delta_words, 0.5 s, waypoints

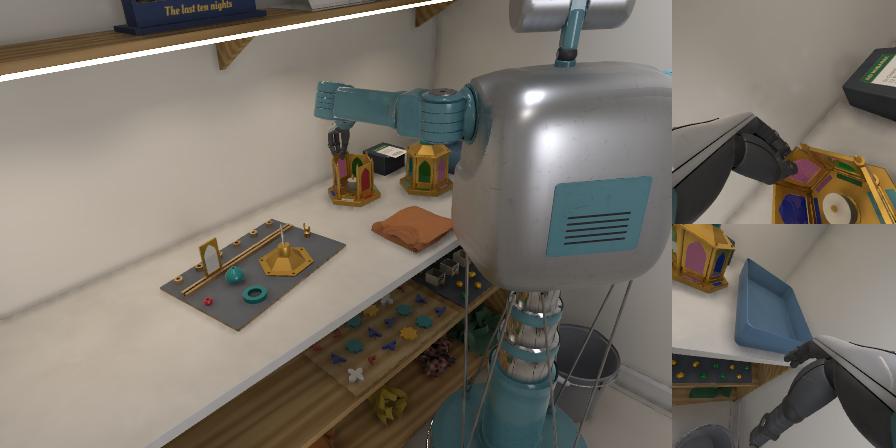R 662 591 1333, 0 100 0, -8 0 100, 96, tips 15 -12 123, 21 106 124, 4 106 125. L -18 599 1514, 3 100 -1, 58 -2 -81, 0, tips 15 -39 124, 20 -55 125, 5 -53 125. Base. Camera 733, -3 50 87, 100 6 0

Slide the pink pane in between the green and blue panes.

L left 2 down 3 tipaway 0 close 1t499489496i500506498m500505498 B500500500
